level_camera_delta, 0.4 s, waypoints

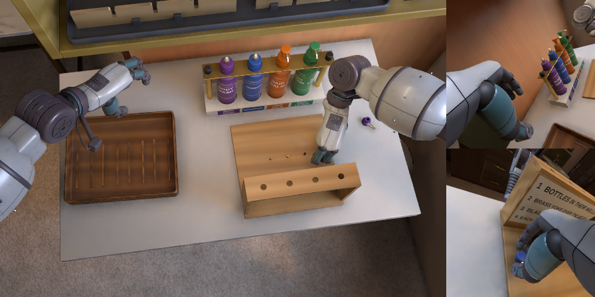R 285 1158 413, -1 100 -2, -37 -2 -93, 31, tips 22 32 153, 30 84 155, 6 84 154. L -219 927 469, 18 95 26, -54 31 -78, 67, tips 22 -14 153, 30 -102 155, 6 -102 154. Base. Camera 1195, 0 94 34, 100 0 0

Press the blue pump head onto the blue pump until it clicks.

R500499500500500500493t500504500i500494499m500496500 L500500500t500500500i500499500m500499500 B500500500
